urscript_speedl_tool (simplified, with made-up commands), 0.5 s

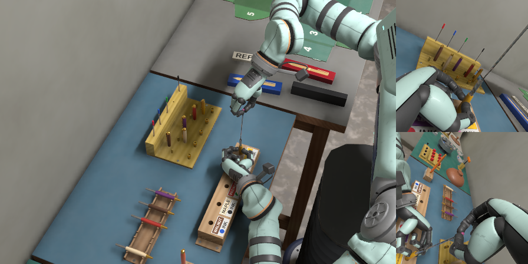R 99 942 801, -10 99 -4, -78 -10 -61, 0, tips 15 31 90, 16 44 92, 5 37 54. L 105 1085 804, 31 22 92, 95 -9 -30, 1, tips 15 -29 91, 16 -47 91, 6 -37 54. Base. Camera 1999, 0 78 62, 100 0 0

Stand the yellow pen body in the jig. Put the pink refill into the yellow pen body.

right: speedl(in_tool([0.001, -0.001, 0.018, 0.00, 0.00, 0.00]), a=5)
right: rq_move(254)
right: set_thumb([0.000, 0.000, 0.000])
right: set_index([0.000, 0.000, 0.000])
right: set_middle([0.000, 0.000, 0.000])
left: speedl(in_tool([0.000, 0.000, 0.000, 0.00, 0.00, 0.00]), a=5)
left: rq_move(255)
left: set_thumb([0.000, 0.000, 0.000])
left: set_index([0.000, 0.000, 0.000])
left: set_middle([0.000, 0.000, 0.000])
set_base([0.000, 0.000, 0.000])
